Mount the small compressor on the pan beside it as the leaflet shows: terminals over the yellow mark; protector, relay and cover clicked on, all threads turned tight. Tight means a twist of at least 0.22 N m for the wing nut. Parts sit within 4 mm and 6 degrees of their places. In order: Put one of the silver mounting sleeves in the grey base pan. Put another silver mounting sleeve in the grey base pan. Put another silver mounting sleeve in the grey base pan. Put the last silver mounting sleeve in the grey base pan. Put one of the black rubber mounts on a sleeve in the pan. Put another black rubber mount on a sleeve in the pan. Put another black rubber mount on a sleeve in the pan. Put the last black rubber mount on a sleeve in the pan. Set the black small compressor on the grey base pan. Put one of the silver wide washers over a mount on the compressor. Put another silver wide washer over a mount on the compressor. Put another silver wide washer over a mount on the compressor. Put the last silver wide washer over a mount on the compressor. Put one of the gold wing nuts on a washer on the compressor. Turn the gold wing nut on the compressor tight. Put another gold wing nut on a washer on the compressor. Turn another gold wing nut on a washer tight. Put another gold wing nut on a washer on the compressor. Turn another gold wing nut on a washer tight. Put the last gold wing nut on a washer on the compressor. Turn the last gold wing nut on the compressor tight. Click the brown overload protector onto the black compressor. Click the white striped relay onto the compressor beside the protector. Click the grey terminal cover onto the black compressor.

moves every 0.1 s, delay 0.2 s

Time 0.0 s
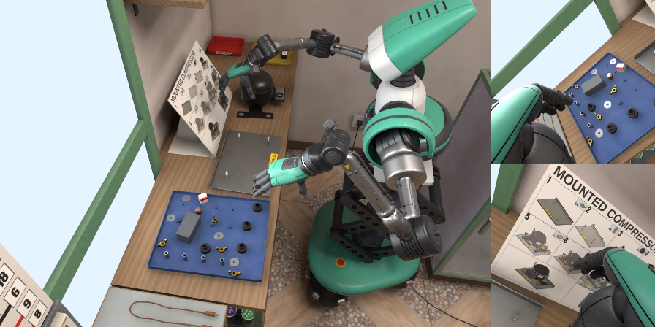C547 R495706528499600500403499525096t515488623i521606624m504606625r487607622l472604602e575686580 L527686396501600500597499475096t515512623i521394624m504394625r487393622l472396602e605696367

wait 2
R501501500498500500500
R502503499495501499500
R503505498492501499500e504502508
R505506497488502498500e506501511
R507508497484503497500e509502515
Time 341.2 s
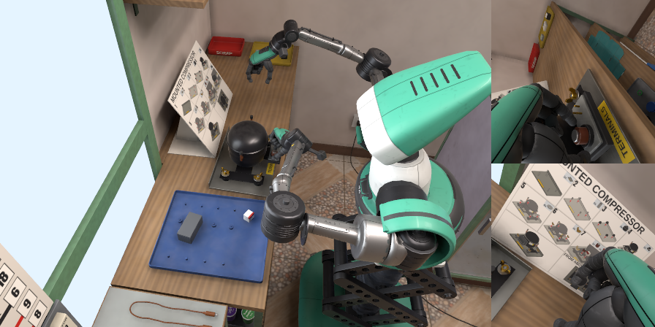C547 R515704546500600500401500513030t515516625i515578625m506544574r490540566l479539559e618685542 L531739484455588514481505402022t515479624i515428625m507457574r490460566l479461560e525683373

Lt500496500i500504500
Li500504500
Lt500497500i500504500
Lt500496500i500504500
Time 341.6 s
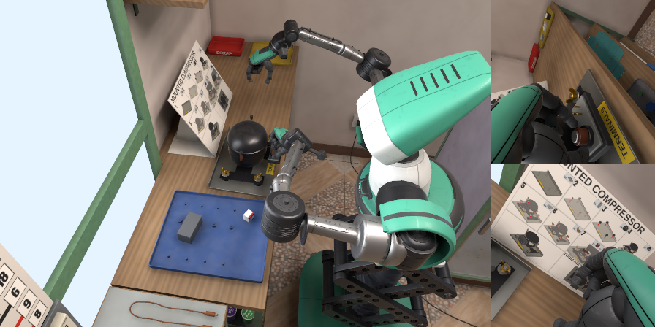C547 R515704546500600500401500513030t515516625i515578625m506544574r490540566l479539559e618685542 L531739485455588514481505402015t515474624i515432625m507457574r490460566l479461560e525683374

Li500505500
Lt500496500i499500500
Lt499500500i500502500
Lt500494498i501508498m500500499r500500499l500500499
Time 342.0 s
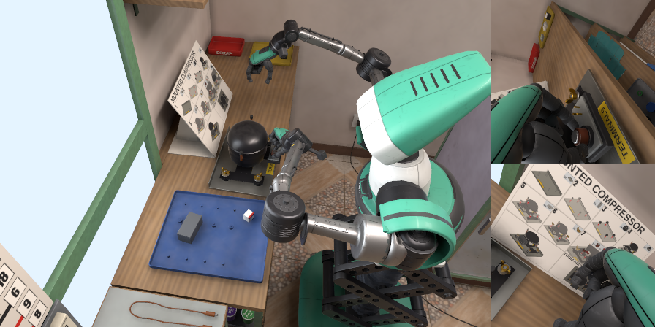C547 R515704546500600500401500513030t515516625i515578625m506544574r490540566l479539559e618685542 L531739485455588514481505402009t515470624i515436626m507457574r490460566l479461560e525683374

Lt501488496i502515495m500500497r500500497l500500497
Lt502484495i503518494
Lm500500497r500500497
Lt502484495m500500497r500500497l501499497
Lm500500497
Lm500500497r500500497
Li503517494m500500497r500500497l500500498
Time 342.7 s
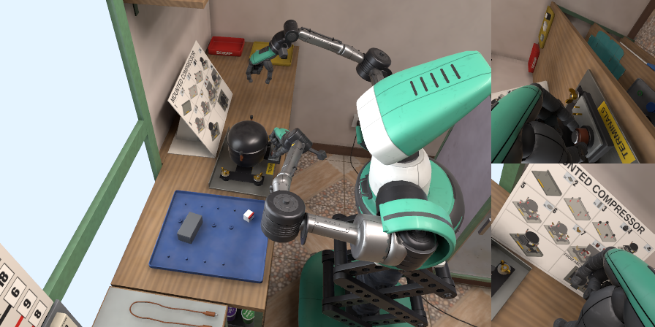C547 R515704546500600500401500513030t515516625i515578625m506544574r490540566l479539559e618685542 L531739485455588514481505402007t515468624i515437625m507456570r490460562l479461556e525683374

hold
Lm500500497r500499497l500500498
hold
Lm500500497l500499499
hold
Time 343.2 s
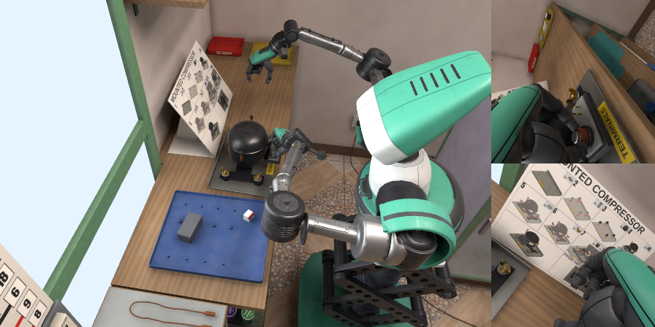C547 R515704546500600500401500513030t515516625i515578625m506544574r490540566l479539559e618685542 L531739485455588514481505402007t515468624i515437625m507456566r490459558l479460552e525683374

Lm500499498r499499499l500499499
L500499499
L500498499
L500497499
L500496499
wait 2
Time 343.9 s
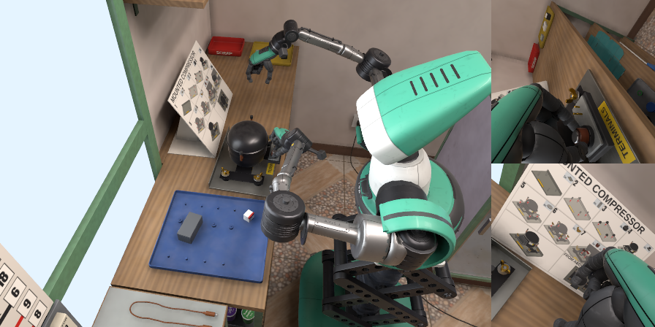C547 R515704546500600500401500513030t515516625i515578625m506544574r490540566l479539559e618685542 L531739485455588513481505402007t516468624i516437625m507455563r490458556l478459551e525683374

L501498499t500492498i501509498r500499500
L501499499t499500500i499500500r500500499
Lt500501500i500499500r500501500
Lt500502500i500499500r500501500
L500500500t500502500i500499500
Lt500503500i500498500r500499500
L500500500t500509500i500491499m500501504r500501502l500500503
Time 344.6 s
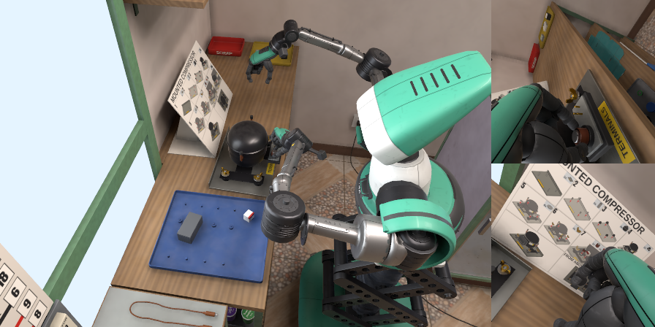C547 R515704546500600500401500513030t515516625i515578625m506544574r490540566l479539559e618685542 L531739484455588514481505402010t516470624i515434626m507455563r490459556l478459551e525683374

L500498499t500514500i500487499m500501506r500501506l500501503
L499487497500501500500t500516500i500485499r500501505l501502506e500489496
L497478492500502500500i500490500m499500506l500501504
L490482477500505500500m499500506r500499504l500500503
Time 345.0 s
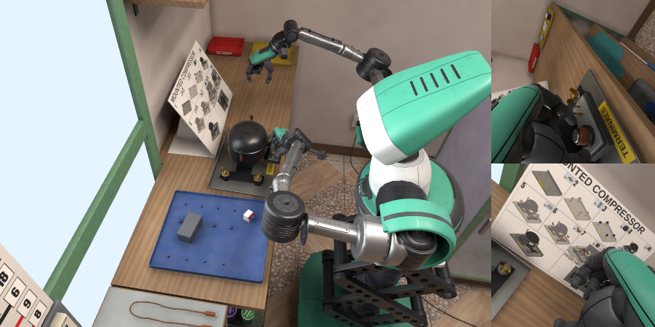C547 R515704546500600500401500513030t515516625i515578625m506544574r490540566l479539559e618685542 L531739484455588514481505402025t516481624i515424625m507456567r490460560l478460554e525683374

L483495461499508500500r500500504l500500502
L479505451499510500500r500500504l501501502
L479509450499510500500l501500501e502499447
L479511450498510501500l501500501
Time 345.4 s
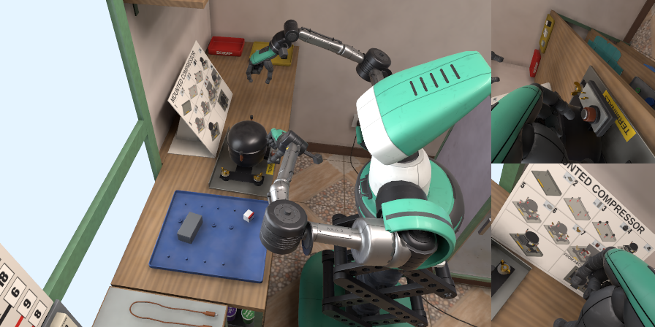C547 R515704546500600500401500513030t515516625i515578625m506544574r490540566l479539559e618686542 L527733474456588517473505404037t515489624i515417625m506456574r490460565l478461558e524678363

L479513451498510501500l500500501
L479516451498510500500
L478517451498510500500
L478519451498511500500
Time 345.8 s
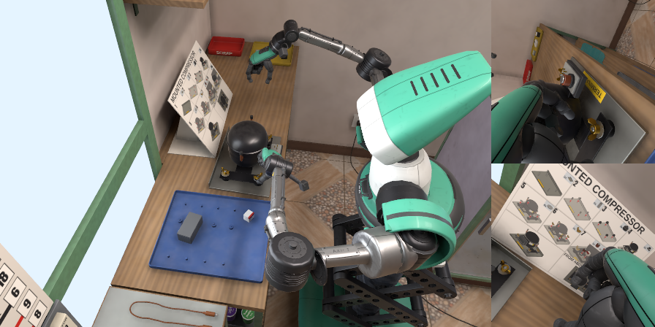C547 R515704546500600500401500513030t515516625i515578625m506544574r490540566l479539559e618685542 L520737457457588521461503408038t516489624i515417625m506456574r490460566l479461559e526679342

L480519452498510501500
L482518457498509500500
L485514465498508500500e513513476
L491509480
